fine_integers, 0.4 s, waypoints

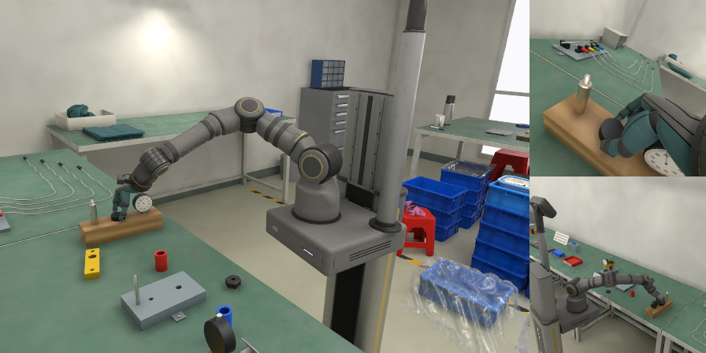R 564 -293 862, 34 5 -94, 15 -99 0, 21, tips 13 15 104, 13 62 105, 5 36 59. Base. Camera 744 762 1324, -52 -79 -32, -84 54 3
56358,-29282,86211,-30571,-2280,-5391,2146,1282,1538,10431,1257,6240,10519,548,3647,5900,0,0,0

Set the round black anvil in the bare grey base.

55729,-24127,90333,-30156,-4158,-5332,679,1299,2915,10134,1395,4862,10221,548,3647,5600,-6,-5,-1
